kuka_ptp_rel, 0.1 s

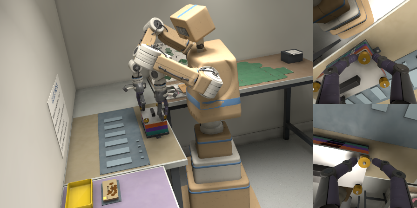R joints 136 -8 -127 96 -43 39 -94, 371 -48 98, 0 0 -100, 34 -94 0, 30, tips 0 -24 146, 0 23 147. L joints 128 9 -99 131 -65 23 103, 251 103 97, 0 0 -100, 37 93 0, 31, tips 0 24 146, 0 -24 147. Torso joints 395. Base. Camera 198 1623 810, 5 -92 -39, -99 0 -12

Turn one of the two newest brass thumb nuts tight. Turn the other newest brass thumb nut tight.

R: PTP_REL {A1 -0.16, A2 0.42, A3 0.65, A4 0.07, A5 -1.01, A6 -0.10, A7 -12.69}
R: GRIP(29.8)
L: PTP_REL {A1 0.35, A2 -0.21, A3 -0.22, A4 -0.35, A5 0.20, A6 0.27, A7 10.71}
L: GRIP(31.4)
SET_torso({t1 -1.1})
